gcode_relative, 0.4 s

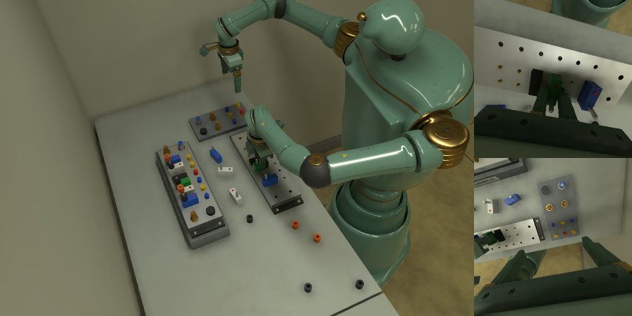R 462 -361 1033, 0 0 -100, 11 -99 0, 110. L 445 -95 861, 0 0 -100, -11 99 0, 19. Camera 723 759 1920, -15 -64 -75, -96 28 -5

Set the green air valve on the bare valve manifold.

T1 G91 G1 X-0.1 Y-0.1 Z0.0
T2 G91 G1 X0.0 Y-0.1 Z1.1 A0.0 B0.0 C0.0 S0.0
